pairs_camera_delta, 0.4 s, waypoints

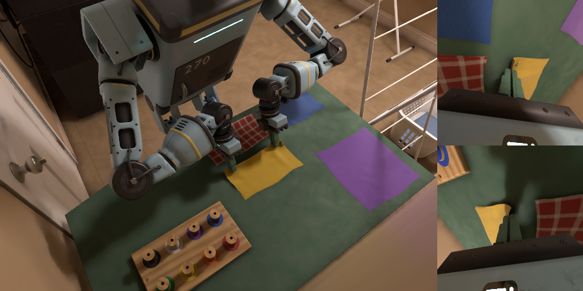R 46 74 956, 24 80 54, -51 -37 78, 2. L 201 -8 1020, 23 82 53, 49 38 -78, 2. Base. Camera 1645, 0 -58 -81

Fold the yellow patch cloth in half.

R: position x=+0 y=+0 z=+0 rotation rx=-0.4 ry=-0.3 rz=+0.2 grip=+10 | L: position x=+0 y=+0 z=+0 rotation rx=-0.2 ry=-0.1 rz=+0.1 grip=+10
